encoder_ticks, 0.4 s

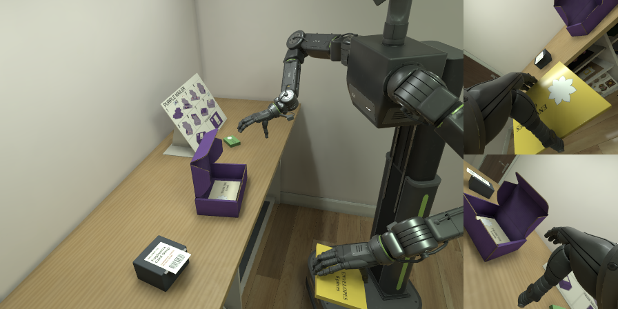R joints 85 69 -129 131 -19 -53 108, 457 -226 960, 41 7 -91, 90 16 42, 81, tips 13 -23 96, 17 101 96, 3 102 98, -11 102 95, -24 99 77. L joints -49 48 40 110 88 -40 -42, 352 472 938, 24 -2 -97, -92 31 -24, 81, tips 13 23 97, 19 -99 98, 4 -99 100, -10 -99 98, -24 -92 83. Torso joints 811. Base. Camera 616 988 1629, -4 -85 -53, -99 9 -7
3015,2834,581,3535,1834,1444,3274,81,13,-23,96,17,101,96,3,102,98,-11,102,95,-24,99,77,1488,2597,2504,3304,3055,1598,1565,81,13,23,97,19,-99,98,4,-99,100,-10,-99,98,-24,-92,83,811,0,0,2048

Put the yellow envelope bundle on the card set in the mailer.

3015,2834,581,3535,1834,1445,3274,81,13,-24,96,17,102,97,3,101,98,-11,102,95,-24,98,77,1488,2598,2503,3304,3054,1598,1566,81,11,15,100,18,-86,103,4,-91,102,-10,-90,101,-24,-92,83,812,0,0,2048
